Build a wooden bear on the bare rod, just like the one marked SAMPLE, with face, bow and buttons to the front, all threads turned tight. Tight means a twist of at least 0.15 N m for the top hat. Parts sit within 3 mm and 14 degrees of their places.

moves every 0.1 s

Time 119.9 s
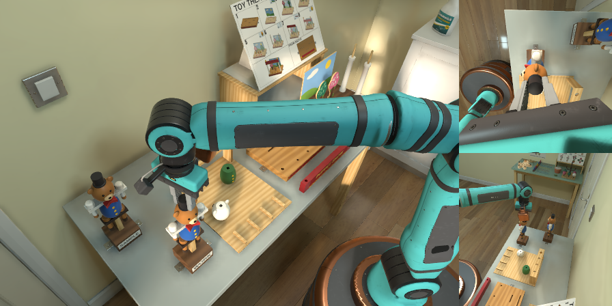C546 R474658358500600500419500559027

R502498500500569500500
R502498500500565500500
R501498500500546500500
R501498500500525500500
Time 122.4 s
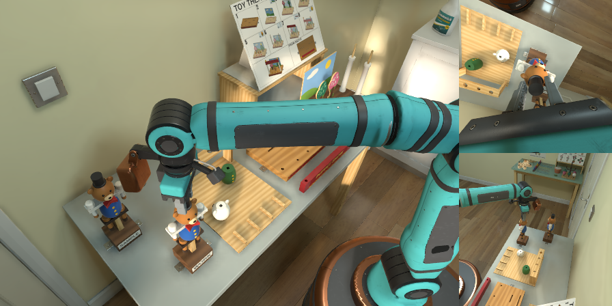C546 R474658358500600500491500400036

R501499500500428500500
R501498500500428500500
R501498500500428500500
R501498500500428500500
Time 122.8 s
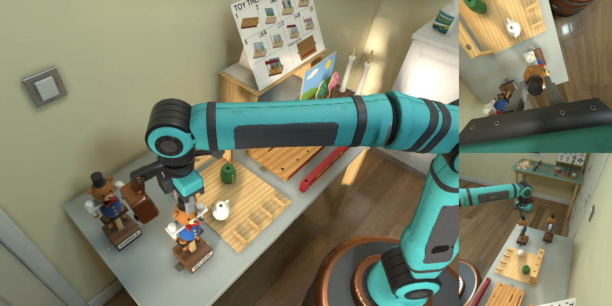C546 R474658358500600500568500426036

R502499500500428500500
R502499500500428500500
R502499500500431500500
R501498500500450500500
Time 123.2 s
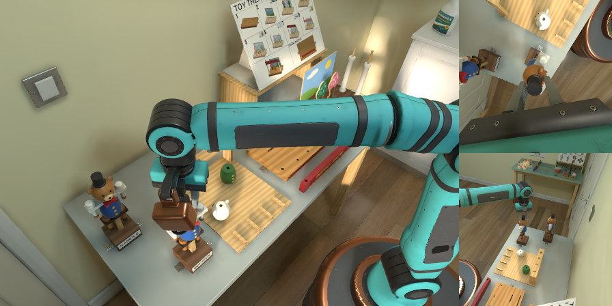C546 R474658358500600500600500500036

hold
hold
hold
hold
hold
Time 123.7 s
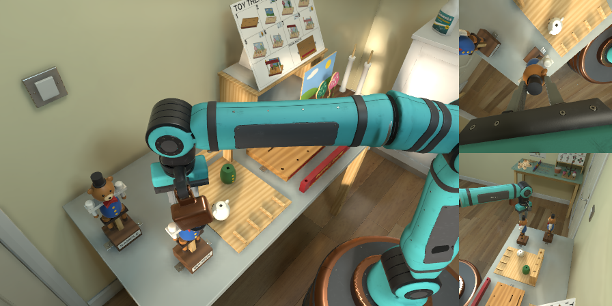C546 R474658358500600500597500523036

R501499499500500500464
hold
hold
hold
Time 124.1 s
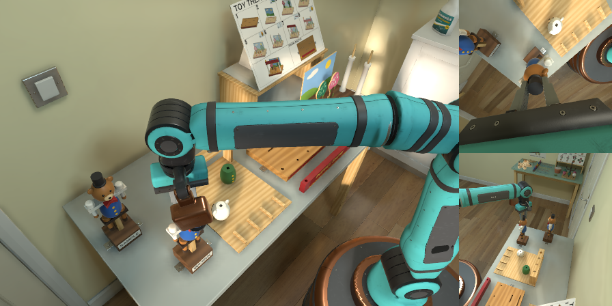C546 R474658358500600500597500523027

R502499500500512500500
R502499500500533500500
R502499500500553500500
R502499500500564500500
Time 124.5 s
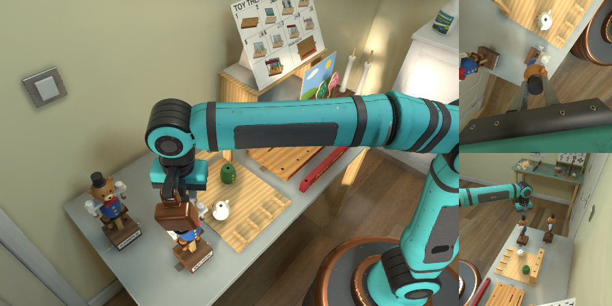C546 R474658358500600500599500485027

R501499500500568500500
R501499500500569501500
R501499500500569501500
R502499500500569501500
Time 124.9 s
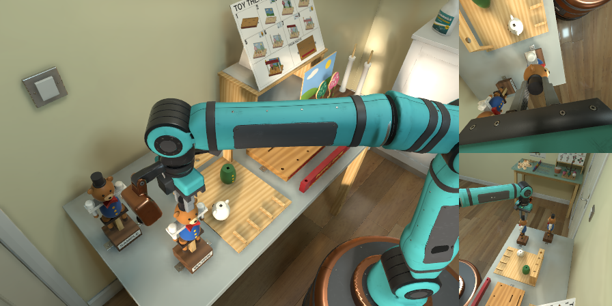C546 R474658358500600500567500426027

R502499500500569501500
R502499500500569500500
R501499500500569500500
R501499500500569500500
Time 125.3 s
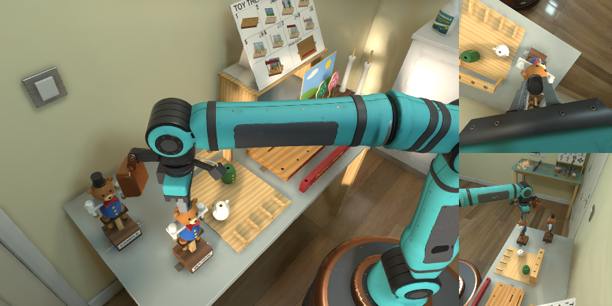C546 R474658358500600499484499401027

R501499500500569500500
R502499500500569500500
R502499499501569500500
R502498499501569500500
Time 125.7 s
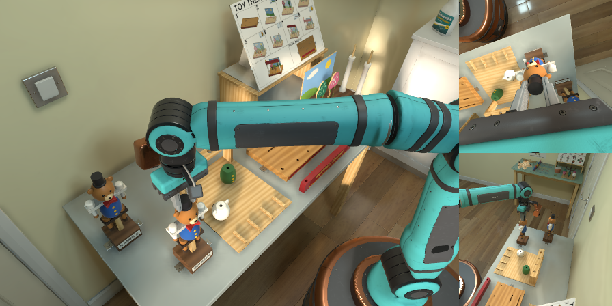C546 R474658358499600499425499434027

R501498499500570499500
R501498500500570500500
R501498500500558500500
R502498500500536500500
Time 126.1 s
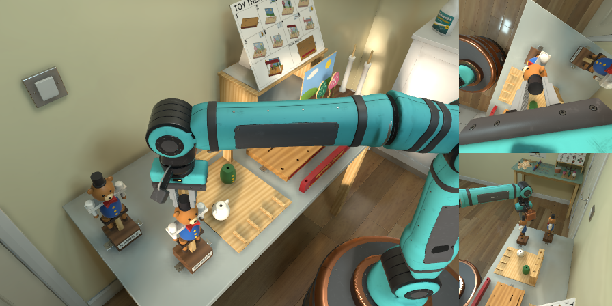C546 R474658358499600500400499506027

hold
hold
hold
hold
R501498500500515500500
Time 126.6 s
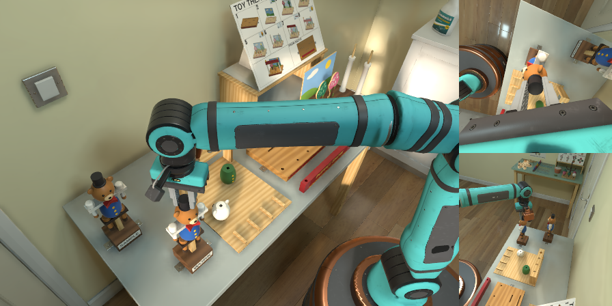C546 R474658358499600500402499520027

R501498500500529500500
R501498500500540500500
R502498500500544500500
R502499500500545500500
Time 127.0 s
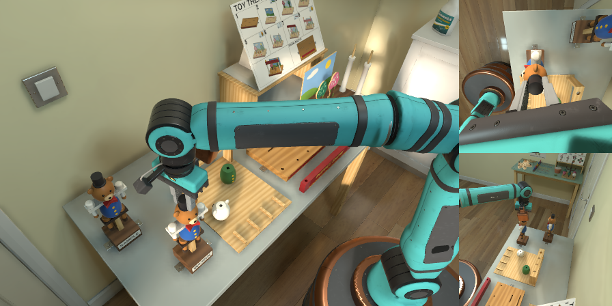C546 R474658358499600500419499559027

R502499500500543500500
R501499500499531500500
hold
hold
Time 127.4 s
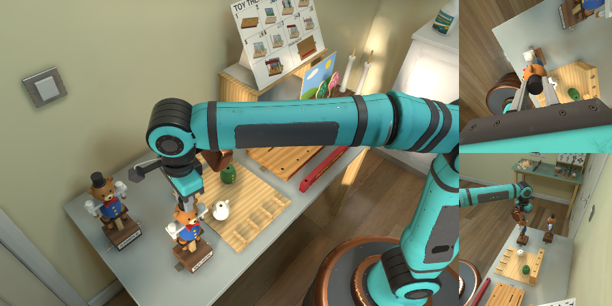C546 R474658358499600500442500582027

hold
R502499499
hold
R502499499500501500532
hold
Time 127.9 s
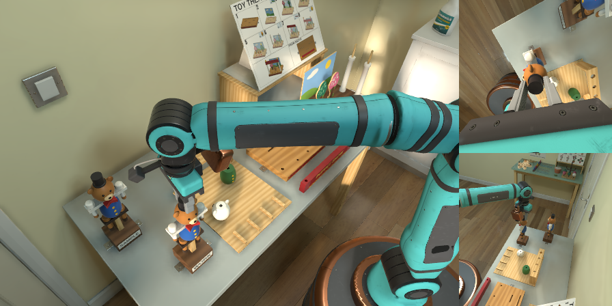C546 R474658358499600500443500582044

hold
hold
R501493500
R501484500
